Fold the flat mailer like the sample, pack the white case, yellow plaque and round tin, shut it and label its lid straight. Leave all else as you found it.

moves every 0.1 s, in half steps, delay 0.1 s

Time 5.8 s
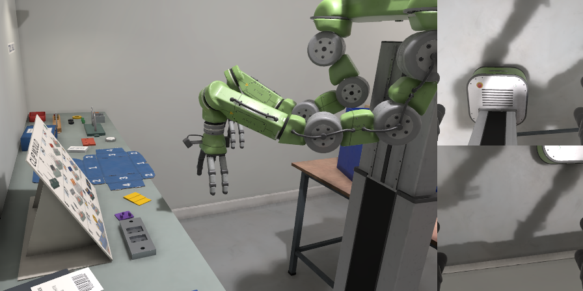C516 R517593586500600500531500405126t518426647i518574647m482574647r482426647e583556556 L500598492500600500469500595126t518574647i518426647m482426647r482574647e573551471

R502498499 L502498499
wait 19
L501502494498498501500
L501506486493496504500
L501510478488492505500
L499512469482488508500
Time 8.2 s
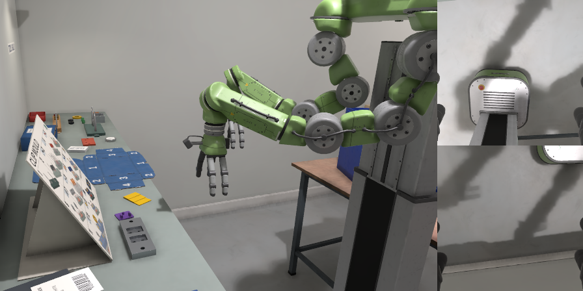C516 R517593586500600500531500405126t518426647i518574647m482574647r482426647e583556556 L500600489498600495466504594126t518574647i518426647m482426647r482574647e574552471

L499514461477486511500
L497514452472484514500
L497512444469482517500
L497508437464480520500
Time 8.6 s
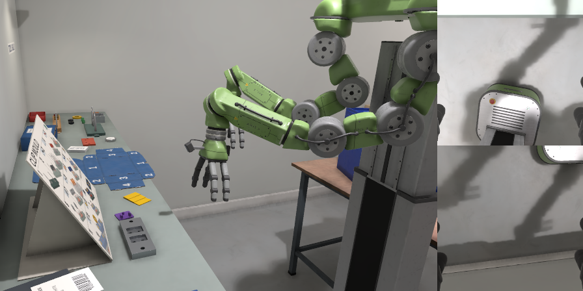C516 R517593586500600500531500405126t518426647i518574647m482574647r482426647e583556556 L499602481492597479456516588126t518574647i518426647m482426647r482574647e576555472

L496502431459480525500
L497494427456478530500
L497482425452480536500
L497470425449482541500
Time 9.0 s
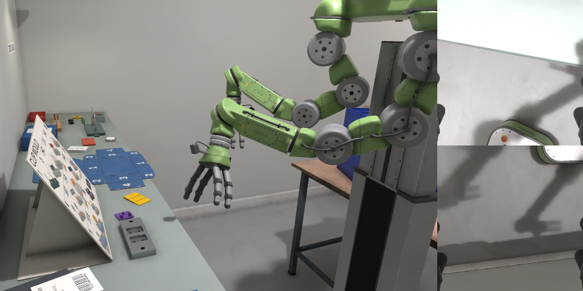C516 R517593586500600500531500405126t518426647i518574647m482574647r482426647e583556556 L497601463478581445437531571126t518574647i518426647m482426647r482574647e583561472

L499456428444488544500
L500444432439496547500e545526492
L499434442433508548500e552526488
L497434462426522544500
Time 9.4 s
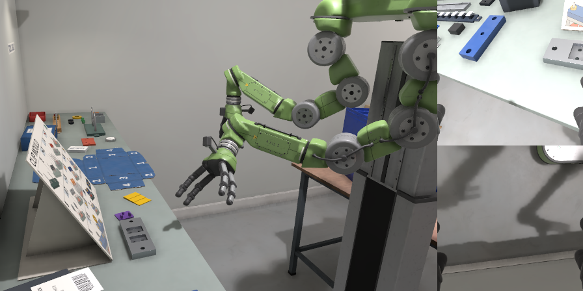C516 R517593587500600500531500405126t518426647i518574647m482574647r482426647e583556556 L496589448460540418423534554126t518574647i518426647m482426647r482574647e593566470

L494442490420538532500
L490458524421550520500
L489482555426558509500
L487506579436564501500
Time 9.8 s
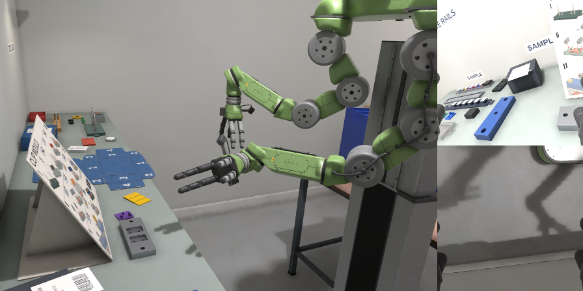C516 R517593586500600500531500405126t518426647i518574647m482574647r482426647e583556556 L492579452431488429435552555126t518574647i518426647m482426647r482574647e605573466

L484526593450566494500
L478534593468564488500
L469532585487558485500
L463524577502554482500
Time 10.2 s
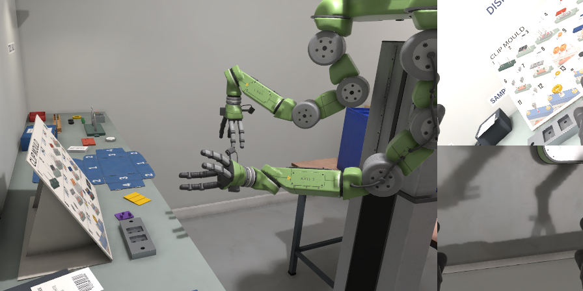C516 R517593586500600500531500405126t518426647i518574647m482574647r482426647e583556556 L486584472407481470466570563126t518574647i518426647m482426647r482574647e613576462

L464518574511552482500
L470514573515552479500
L481514571516550477500
L493512572514550475500
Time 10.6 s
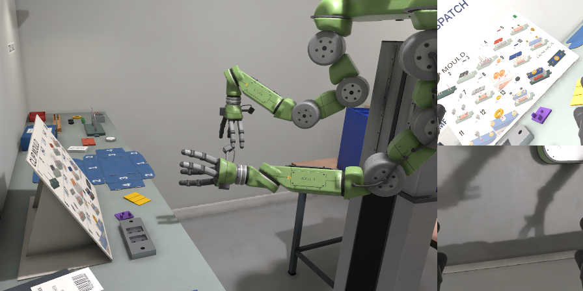C516 R517593586500600500531500405126t518426647i518574647m482574647r482426647e583556556 L479588489400496504501566575126t518574647i518426647m482426647r482574647e613575461

L504512571510550474500
L508506570502550476500e488476499
L511504566486548480500e484486500
L510506554469548484500
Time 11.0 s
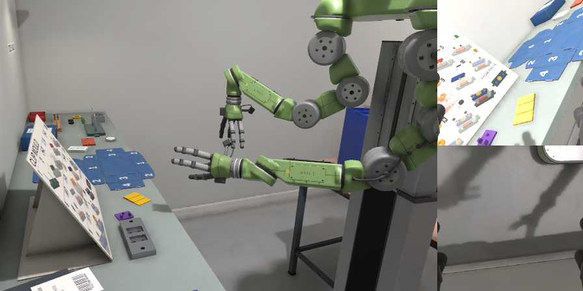C516 R517593586500600500531500405126t518426647i518574647m482574647r482426647e583556556 L480591505408513537537563569126t518574647i518426647m482426647r482574647e611570461

L508502545457550492500
L509506529448548496500
L515512514443548497500
L519514496441546496500
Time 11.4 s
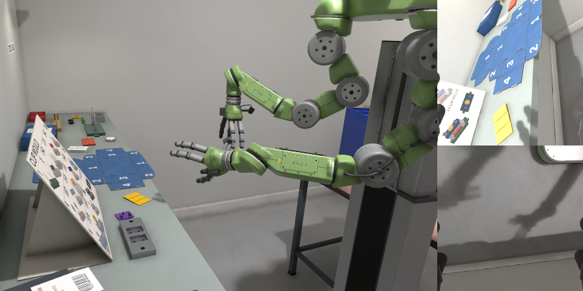C516 R517593586500600500531500405126t518426647i518574647m482574647r482426647e583556556 L483594513426535558557578526126t518574647i518426647m482426647r482574647e605568461

L523518483443544497500
L524518469444542495500
L525518455446540493500
L526514444449538492500
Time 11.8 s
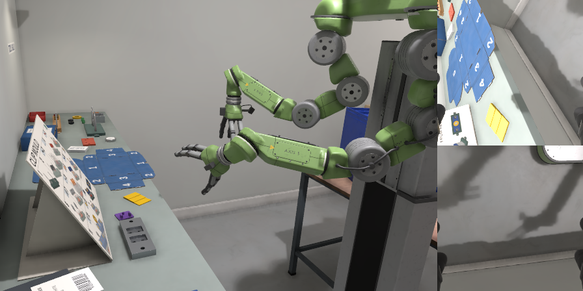C516 R517593586500600500531500405126t518426647i518574647m482574647r482426647e583556556 L488599507446561558560576476126t518574647i518426647m482426647r482574647e598564461

L528512437449536490500
L527506430451532490500
L528504425453530489500
L529500421456528487500
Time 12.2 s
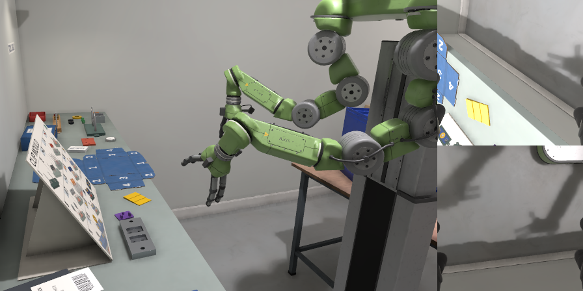C516 R517593586500600500531500405126t518426647i518574647m482574647r482426647e583556556 L494602492464582543554557438126t518574647i518426647m482426647r482574647e593560460

L528494418458526488500
L525488420462524489500
L525488424466522488500
L524486428468520488500
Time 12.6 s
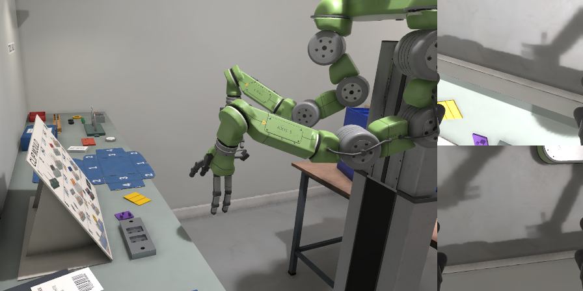C516 R517593586500600500531500405126t518426647i518574647m482574647r482426647e583556556 L500600474477594524545532416126t518574647i518426647m482426647r482574647e590556458

L522482433470518489500
L519480439474514490500
L517482446478512490500
L517484455480510491500
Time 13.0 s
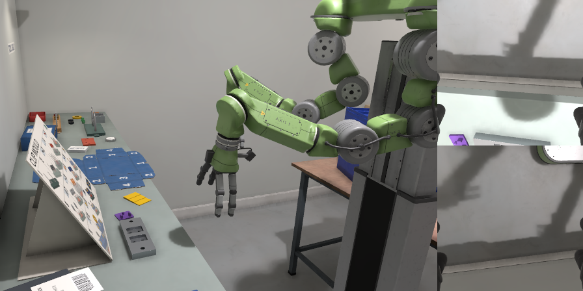C516 R517593586500600500531500405126t518426647i518574647m482574647r482426647e583556556 L504597461486599507536512408126t518574647i518426647m482426647r482574647e588552457

L516486461483508492500
L512488468487506493500
L508490477491504496500
L505492487495502497500
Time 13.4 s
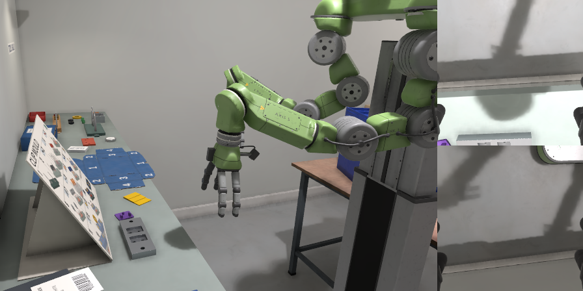C516 R517593586500600500531500405126t518426647i518574647m482574647r482426647e583556556 L506594454491600498532501405126t518574647i518426647m482426647r482574647e587550457

hold
hold
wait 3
L504498499
L507498498
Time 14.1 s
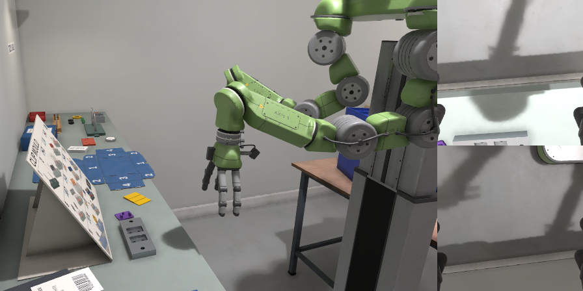C516 R517593586500600500531500405126t518426647i518574647m482574647r482426647e583556556 L506594453492600497532500405126t518574647i518426647m482426647r482574647e586550457

hold
hold
hold
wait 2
R501500496502498500500
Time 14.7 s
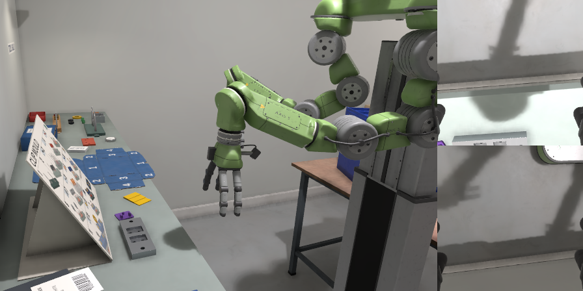C516 R517593586500600500531500405126t518426647i518574647m482574647r482426647e583556556 L507594453492600497532500405126t518574647i518426647m482426647r482574647e587550457

R499500494504494499500
R498500493507490498500
R496500491509488498500
R495500488511486498500
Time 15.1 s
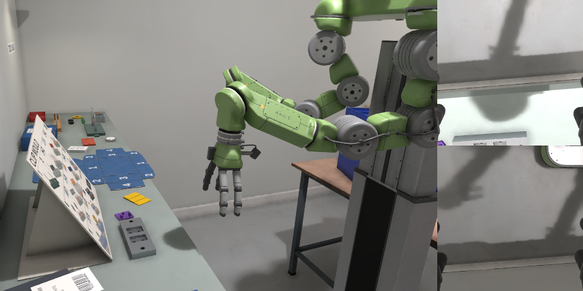C516 R516594585501600504537504407126t518426647i518574647m482574647r482426647e583556555 L507594453492600497532500405126t518574647i518426647m482426647r482574647e587550457

R493500486513484499500
R492500484516482500500
R488498481519480498500
R487498476519476498500
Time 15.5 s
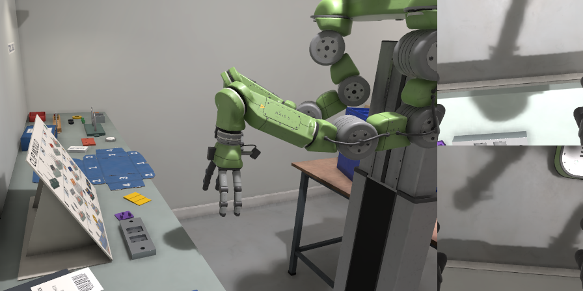C516 R514594582501599516549513414126t518426647i518574647m482574647r482426647e584557554 L507594453492600497532500405126t518574647i518426647m482426647r482574647e587550457

R483496475521472499500
R482494471523470499500
R479490468524468502500
R478488464526466502500
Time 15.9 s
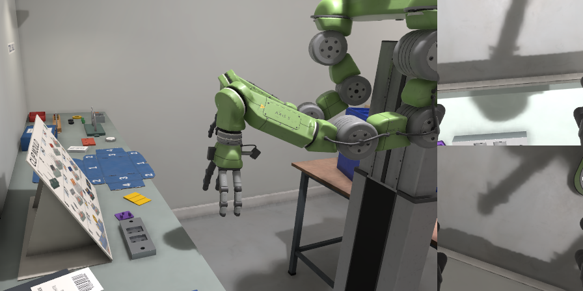C516 R509593577496595532566526430126t518426647i518574647m482574647r482426647e585559552 L507594453492600497532500405126t518574647i518426647m482426647r482574647e587550457

R477484459528464503500
R474480455532458504500e510512494
R473478457539442501500e517516496
R472478464551422494500e527520500 Le498502500
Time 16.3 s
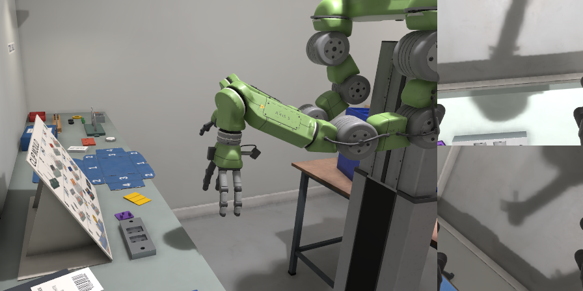C516 R504589569484586548581539456126t518426647i518574647m482574647r482426647e586560551 L507594453492600497532500405126t518574647i518426647m482426647r482574647e587550457

R469474468561408486500e534516506 Le498496500
R466468461570402484500
R464462446576400483500 L502498500
R464458426580400484500
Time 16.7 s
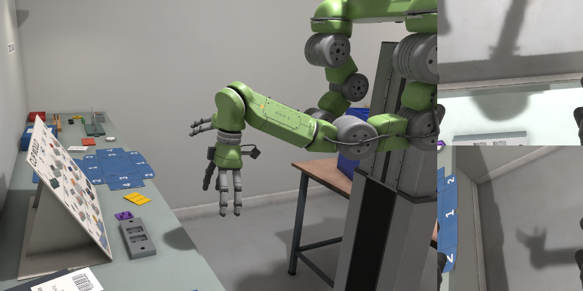C516 R495582560448559562585528545126t518426647i518574647m482574647r482426647e595563553 L507594453492600497532500405126t518574647i518426647m482426647r482574647e587550457

R470452404587400488500
R480450380592400493500
R492454362595400500500
R501474360590406503500
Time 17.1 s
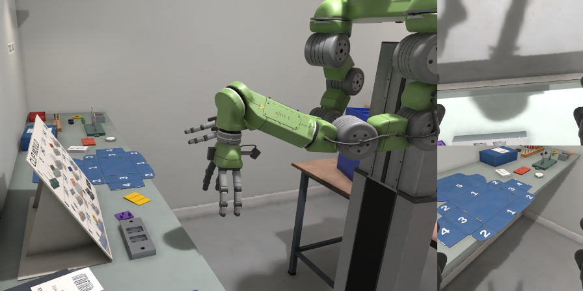C516 R489571535412528539532474591126t518426647i518574647m482574647r482426647e602563561 L507594453492600497532500405126t518574647i518426647m482426647r482574647e587550457

R502506373580416503500
R502534387569426502500
R509554393563430503500
R521560396558430506500
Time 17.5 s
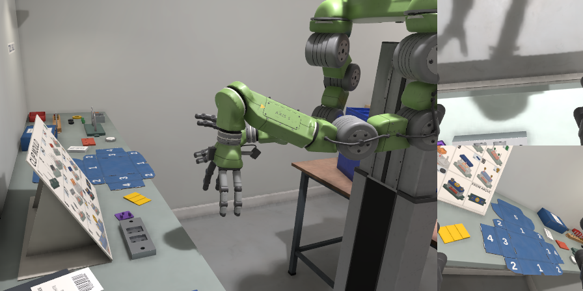C516 R489575508401516496486429569126t518426647i518574647m482574647r482426647e605563565 L507594453492600497532500405126t518574647i518426647m482426647r482574647e587550457

R537564396555428511500
R557566401550428516500
R572564406545428519500
R585560413540430524500
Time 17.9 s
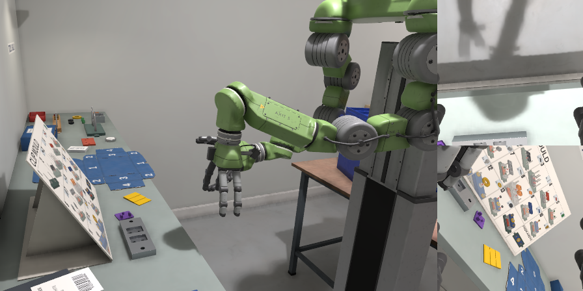C516 R501588485413514453471408525126t518426647i518574647m482574647r482426647e608563568 L507594453492600497532500405126t518574647i518426647m482426647r482574647e587550457

R597556422534430529500
R609550432527430531500
R618542444521434534500
R621530457511436538500
